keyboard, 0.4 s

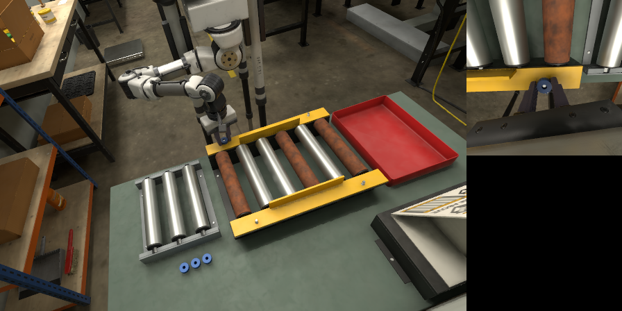R -130 654 629, 0 100 0, -88 0 -47, 27. Base. Camera 768, -11 76 64, 99 15 0

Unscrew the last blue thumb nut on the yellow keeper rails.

> d1 e16 z11
